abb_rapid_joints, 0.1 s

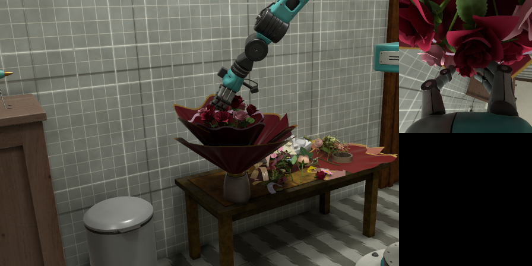R joints -66 75 71 19 0 -98, 403 600 373, 52 35 -78, -82 46 -35, 35, tips 0 -25 122, 19 22 123, 0 24 124, -19 22 123. Camera -714 1235 604, 86 -43 -25, -46 -89 -6
MoveAbsJ [-65.7,74.5,70.9,19.5,-0.1,-97.6], vmax, fine, tool0;
g_MoveTo 34.6;
Set_thumb [0.0,-25.2,122.0];
Set_index [19.3,22.3,123.0];
Set_middle [0.0,24.2,123.7];
Set_ring [-19.3,22.0,122.9];

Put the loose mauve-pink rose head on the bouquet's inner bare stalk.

MoveAbsJ [-65.6,74.8,70.6,19.4,0.0,-97.6], vmax, fine, tool0;
g_MoveTo 31.0;
Set_thumb [0.0,-23.8,121.9];
Set_index [19.3,22.1,123.0];
Set_middle [0.0,21.6,123.0];
Set_ring [-19.3,22.1,122.9];
